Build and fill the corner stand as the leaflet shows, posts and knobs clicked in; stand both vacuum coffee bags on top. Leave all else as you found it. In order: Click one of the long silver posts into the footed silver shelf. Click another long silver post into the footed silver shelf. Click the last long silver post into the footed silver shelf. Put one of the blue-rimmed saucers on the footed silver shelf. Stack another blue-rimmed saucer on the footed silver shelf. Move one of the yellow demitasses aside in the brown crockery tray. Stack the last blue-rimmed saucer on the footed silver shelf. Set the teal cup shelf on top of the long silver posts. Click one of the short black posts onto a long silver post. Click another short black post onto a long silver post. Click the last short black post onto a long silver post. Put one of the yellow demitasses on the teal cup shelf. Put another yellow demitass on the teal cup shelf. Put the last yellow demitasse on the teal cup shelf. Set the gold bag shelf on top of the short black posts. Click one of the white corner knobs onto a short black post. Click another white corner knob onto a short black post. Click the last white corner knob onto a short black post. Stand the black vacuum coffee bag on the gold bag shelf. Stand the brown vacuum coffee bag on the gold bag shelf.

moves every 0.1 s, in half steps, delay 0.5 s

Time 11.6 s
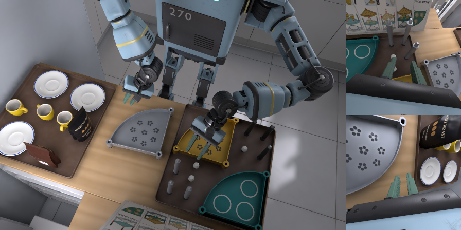C561 R464741394452587489412452500018e456632430 L527731333458575449422499563036e624684379

R456524550499480526500e441584513
R465516538499486520500e447572519
R480508522500492511500e469542513
Re491516505
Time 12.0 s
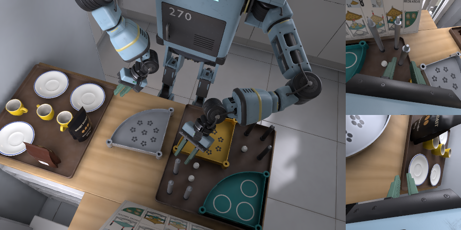C561 R453747407437574479427433486018e446643430 L519737332453571447426500567036e619688379

R502500499501500502500
hold
hold
hold
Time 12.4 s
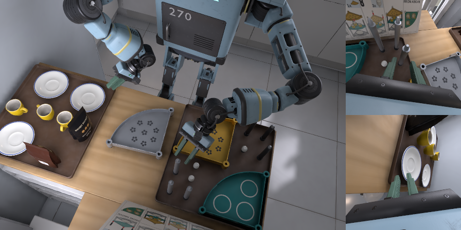C561 R443752418428562468443421477018e434659433 L519736332453571447426500567036e619688379

hold
R498500501 L498502501
hold
hold
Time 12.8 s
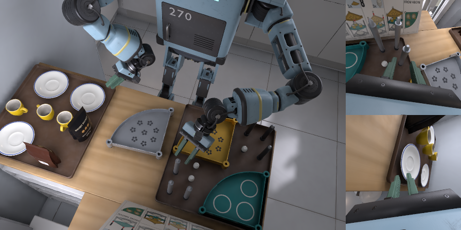C561 R443753419427560468445420476018e433661433 L519736332453571447426500567036e619688379

hold
L494512489
L486526479
L479534478
L479532478500502500500
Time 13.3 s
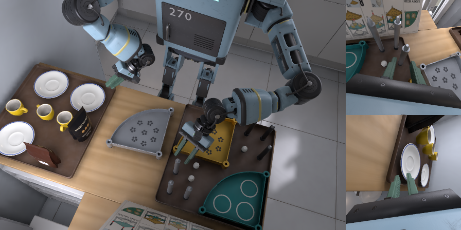C561 R442753419427560468445420476018e433661433 L519737332453571447426500567036e619688379

L482528479
L486524479
L491516488
hold
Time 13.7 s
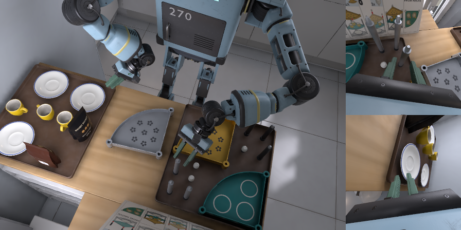C561 R442753419427560468445420476018e433661433 L517739330453571447425500567036e617690378

hold
L500498500500500500464
L500500500
hold
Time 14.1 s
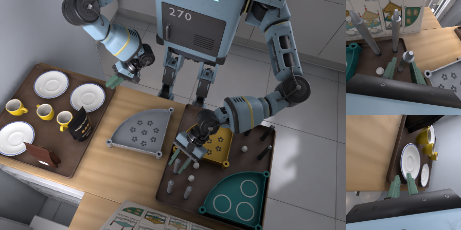C561 R442753419427560468445420476018e433661433 L513746325452571448426500567036e611693378

hold
hold
hold
L496480501
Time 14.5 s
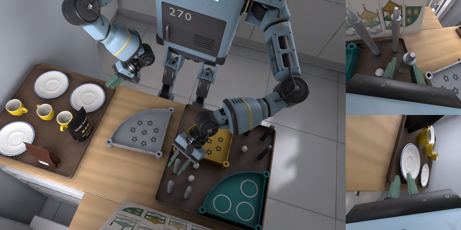C561 R442753419427560468445420476018e433661433 L513746325452571448426500567032e611693378

L488462507
L463456516500502500500
L436468528500506500500e456486490
L417474536500508500500e439488490
L406478540500510500500e429492492
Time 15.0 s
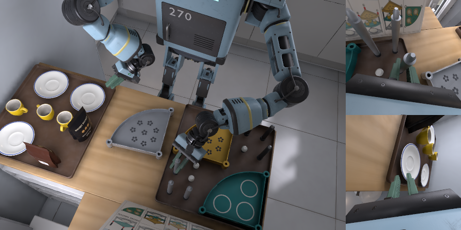C561 R442753419427560468445420476018e433661433 L513746324452571448426500567017e611693378

L405484543500510500500e422498496
L405490543500510500500e420500502
L401492543498510501500e415500507
L402498542500510500500e416502514
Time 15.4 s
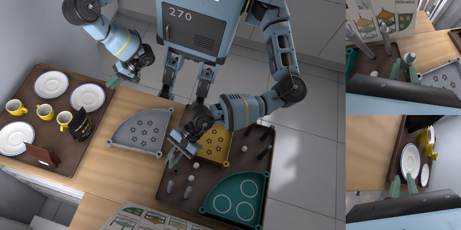C561 R442753419427560468445420476018e433661433 L506739328451571449427500569017e606690376

L403500544500508500500e413502519
L403498544500508500500e413500523
L403500544500510500500e412498528
L407498542498510501500e414496533
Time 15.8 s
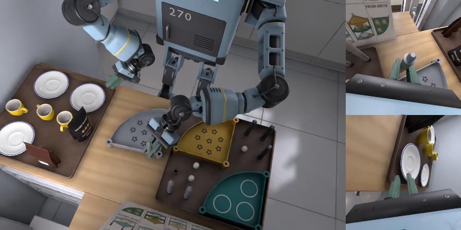C561 R442753419427560468445420476018e433661433 L485735337448571453433500574017e590689376

L421498535499508503500
L438500529501508502500
L469502513
L489498504
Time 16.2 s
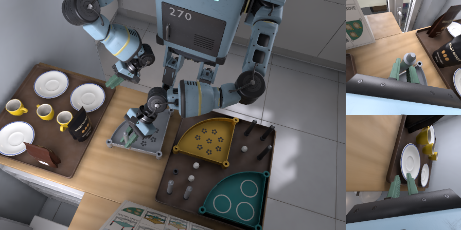C561 R442753419427560468445420476018e433661433 L464735346445571456438500578017e571689379

L500498500
hold
hold
hold
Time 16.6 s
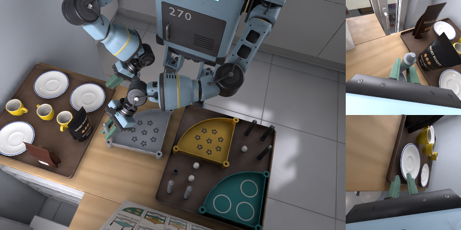C561 R442753419427560468445420476018e433661433 L447735354442571460443500582017e555689386

hold
L502504495499500498500
L502510493
L500516494
